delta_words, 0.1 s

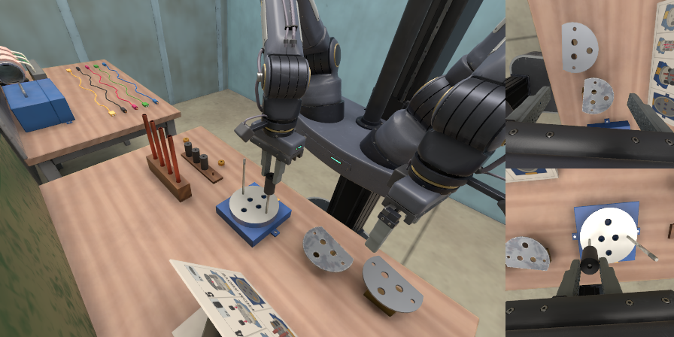R 63 362 416, 0 100 1, -69 -1 72, 26. L 270 339 255, 0 100 0, -85 0 -52, 110. Base. Camera 552, 3 64 77, 100 -5 0

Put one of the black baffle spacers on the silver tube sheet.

R left 1 down 30 tipaway 0 close 25 L right 0 B500500500
